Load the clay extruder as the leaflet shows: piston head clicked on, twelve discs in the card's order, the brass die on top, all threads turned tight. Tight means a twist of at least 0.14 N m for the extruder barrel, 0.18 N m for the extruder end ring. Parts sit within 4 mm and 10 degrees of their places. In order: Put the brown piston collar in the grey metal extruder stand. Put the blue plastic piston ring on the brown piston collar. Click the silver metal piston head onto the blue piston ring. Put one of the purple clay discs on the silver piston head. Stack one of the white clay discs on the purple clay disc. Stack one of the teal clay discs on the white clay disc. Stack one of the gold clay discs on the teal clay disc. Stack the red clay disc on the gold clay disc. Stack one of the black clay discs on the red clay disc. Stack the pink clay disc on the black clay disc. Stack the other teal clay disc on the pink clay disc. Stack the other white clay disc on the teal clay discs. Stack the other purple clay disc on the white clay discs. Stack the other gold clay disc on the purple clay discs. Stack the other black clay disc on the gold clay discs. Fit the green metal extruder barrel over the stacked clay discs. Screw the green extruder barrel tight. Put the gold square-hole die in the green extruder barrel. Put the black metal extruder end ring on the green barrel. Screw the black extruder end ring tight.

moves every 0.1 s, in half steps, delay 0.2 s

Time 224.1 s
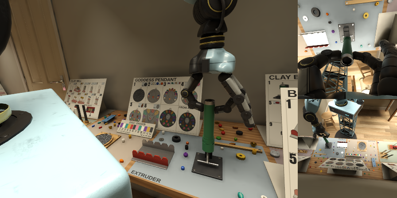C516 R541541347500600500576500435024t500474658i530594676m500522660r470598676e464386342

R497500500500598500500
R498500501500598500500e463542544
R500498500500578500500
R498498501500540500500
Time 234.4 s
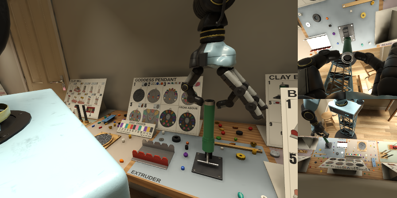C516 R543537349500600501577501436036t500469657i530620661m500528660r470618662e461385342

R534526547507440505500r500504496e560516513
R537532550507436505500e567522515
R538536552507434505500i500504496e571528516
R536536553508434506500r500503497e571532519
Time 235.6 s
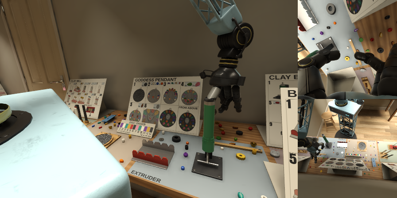C516 R564559382481598497572516567035t500470657i530622659m500528660r470619662e500409355

R534546550498438507500r500503497
R531544547498442507500r500503497
R526542541498452504500
R520538533498462501500e513554525
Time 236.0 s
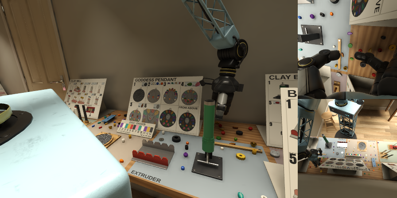C516 R571568392479597486534521592035t500470657i530625656m500528660r470617664e509424362

R514532523498472501500e507542520
R510526515500482500500r500506495
R505516506
R501506502502498499500
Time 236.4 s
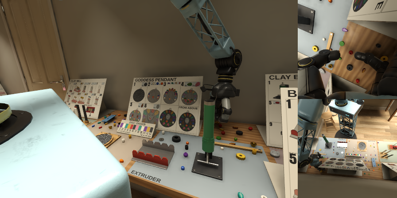C516 R574575397481596480513523597035t500470657i530625656m500528660r470616665e512432365

Rr500505496
Rr500505496
Rr500505496
R501504502r500504496
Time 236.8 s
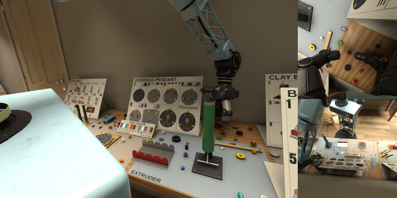C516 R575576398481596480511522597035t500470657i530625656m500528660r470621661e512434366

R503508503
R504510505r500503497
R503510503
R500512500r500503497
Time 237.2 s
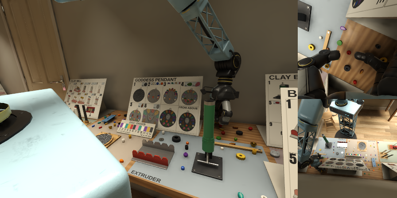C516 R575577398482596480511522597035t500470657i530625656m500528660r470621660e513435366

R500512500r500504496
R500512500
R500510500r500503497
R500508500
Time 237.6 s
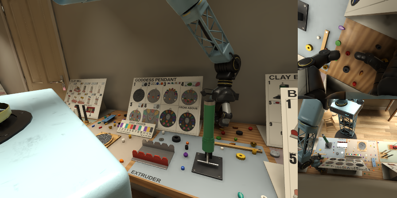C516 R575580398482596480511522597035t500470657i530625656m500528660r470621660e513437367

R500504500
R500504500
R500504500r500503497
R500504500
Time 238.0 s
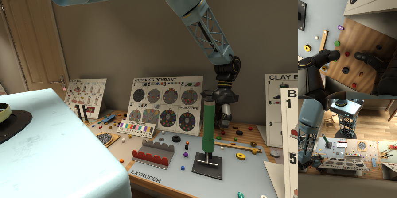C516 R575581399482596480511522597035t500470657i530625656m500528660r470620661e514438367

hold
R499504498r500503497
hold
R502504499r500499500
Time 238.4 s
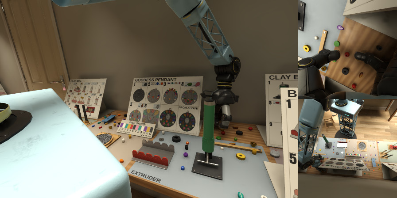C516 R575582399482596480511522597035t500470657i530625656m500528660r470619662e514438367

R502504499r500501499
Rr500505496
R500500500r500506495
Rr500506494
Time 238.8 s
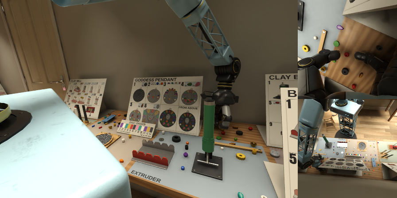C516 R575583399482596481511521597035t500470657i530625656m500528660r470617663e514439367

Rr500507492
Rr500505495
Rr500505496
Rr500503497
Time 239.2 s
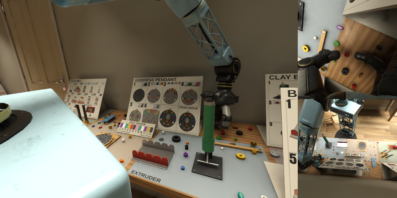C516 R575583399482596481511522597035t500470657i530625656m500528660r470621660e514439367

R499500498r500503497
R499502498r500501499
R502504499
R506504495
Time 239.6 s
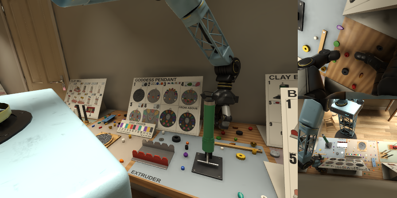C516 R575583398482596480511522597035t500470657i530625656m500528660r470625657e514439367

R512502490
R515500487r500499501
R517500486
R518500485
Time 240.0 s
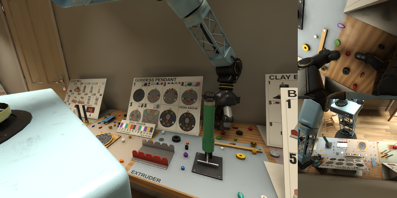C516 R577583397482596481511522597035t500470657i530625656m500528660r470626656e515439367

R520500483
R523500484
R523500484
R523498481
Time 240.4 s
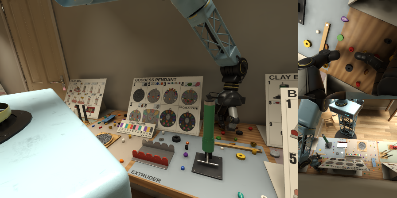C516 R582583394481596480511522597035t500470657i530625656m500528660r470625657e519440365

R523498481
R523500481
R523500481
R522500482
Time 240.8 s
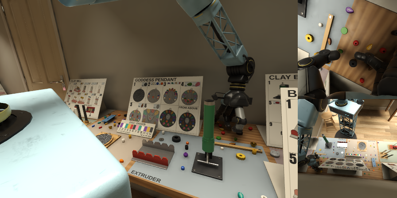C516 R586583390481596481511522597035t500470657i530625656m500528660r470625657e521440363

R521498485
R520500486
R518500487
R514500488e503506500
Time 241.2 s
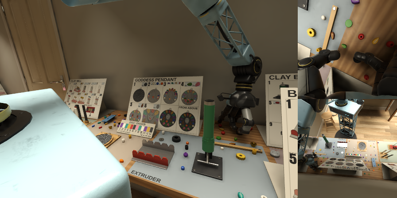C516 R590583387481596480511522597035t500470657i530625656m500528660r470625657e524441361

R511500491
R506500495
R503498497
R500492500
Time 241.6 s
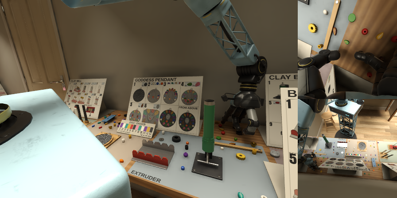C516 R593583385481596480511522597035t500470657i530625656m500528660r470625657e526442361

R500486500
R500476500
R500470500
R500470500
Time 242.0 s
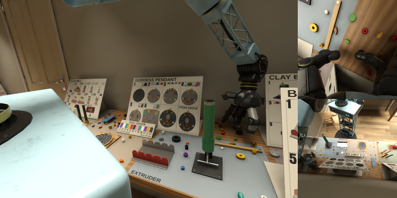C516 R593581385482596480511522597035t500470657i530625656m500528660r470625657e525440360

R499478498
R500488500
R500494500
hold
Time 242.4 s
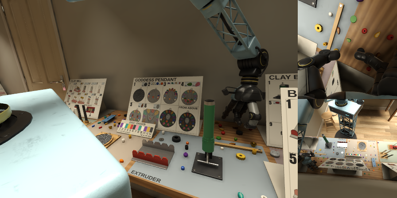C516 R593576385482596481511522597035t500470657i530625656m500528660r470625657e524437359

hold
R479500515
R457502530
R439504543
R436508542e459496526
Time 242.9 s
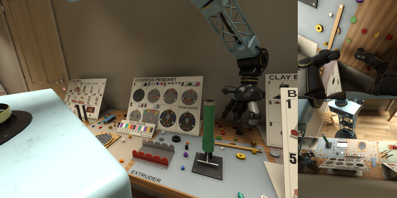C516 R592576385481596481512522597035t500470657i530625656m500528660r470625657e524436360

R444512539
R455514530
R471514519
R483512511
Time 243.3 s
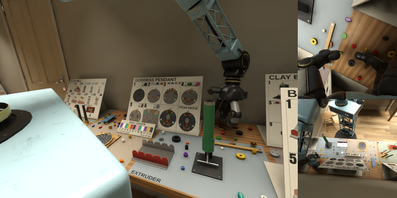C516 R580577394482596480511522597035t500470657i530625656m500528660r470625657e516435364

R491508505
hold
hold
hold
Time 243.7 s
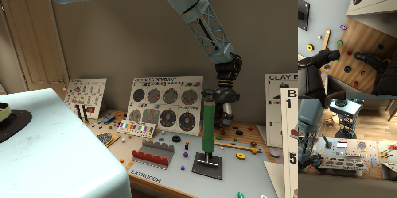C516 R575580397482596480511522597035t500470657i530625656m500528660r470625657e514436366

hold
R502502499
R502506499
R500508500
R500508500
R500508500
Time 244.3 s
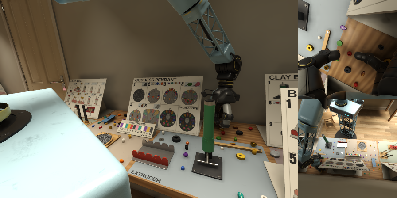C516 R575581397481596480511522597035t500470657i530625656m500528660r470625657e514437366

R500508500
R500508500
R500508500
R500508500
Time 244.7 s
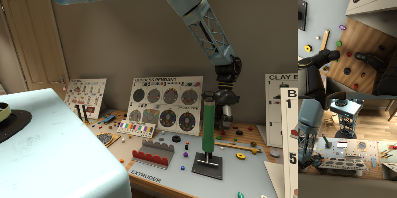C516 R575582397481596480511522597035t500470657i530625656m500528660r470625657e514438366

R500508500
hold
hold
R500500500
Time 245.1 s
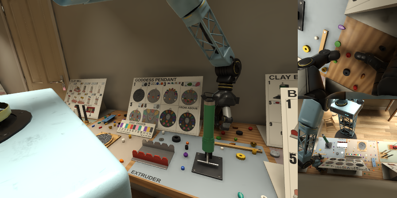C516 R575584397482596481511521597035t500470657i530625656m500528660r470625656e515438366

hold
hold
hold
hold
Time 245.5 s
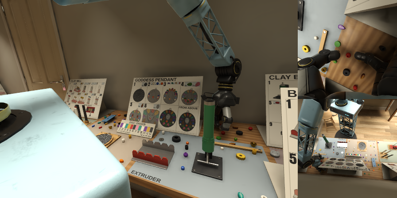C516 R576584397482597481511521597035t500470657i530625656m500528660r470625656e515438366

hold
R499502498r500499500
R500504497
R505504496
R511504491r500498502
R515502487r500501500
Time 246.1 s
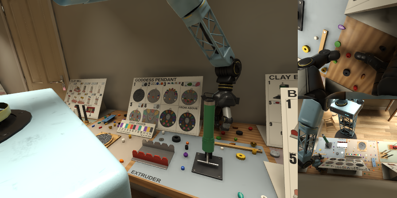C516 R576584397482597481511521597035t500470657i530625656m500528660r470626655e515438366

R517502486
R520500486r500497503
R521500485
R523500484r500494505
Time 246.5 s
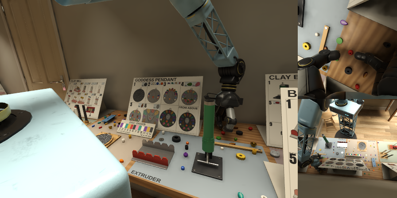C516 R579584395482596481511521597035t500470657i530625656m500528660r470629653e517439365

R522502482r500495504
R523502481r500495504
R526502481r500495505
R526502481r500494505
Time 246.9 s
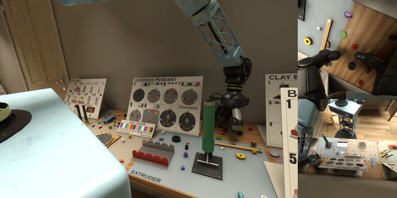C516 R584584391482597481511521597035t500470657i530625656m500528660r470625656e521439363

R523502484r500495504
R522502482
R522502482r500496504
R520502483r500497503
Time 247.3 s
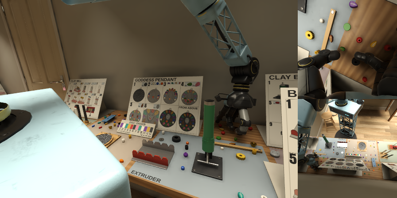C516 R589584388482597482511520597035t500470657i530625656m500528660r470624657e524440361

R518502487r500495504
R517502489r500496504
R514504488
Rr500497503
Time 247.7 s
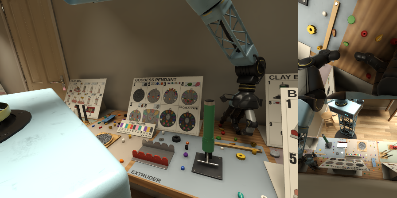C516 R593584385482597482511520597035t500470657i530625656m500528660r470624657e527440359

R503502497r500496503e495512509
R500496500e492508509
R500490500r500497502
R502478499r500497503
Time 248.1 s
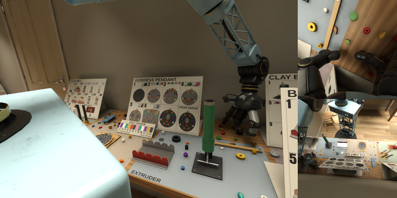C516 R594584384482597482511520597035t500470657i530625656m500528660r470625657e527441359

R500470500r500497502
R498470501r500502499
R498476501r500503497
R500486500
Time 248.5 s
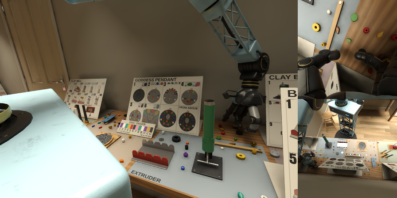C516 R594579384482596481511522597035t500470657i530625656m500528660r470621660e525438359

R500494500
hold
hold
R495486504500496500500i500499501
R491474510502490499500t500502500i500497503m500497500r500497503
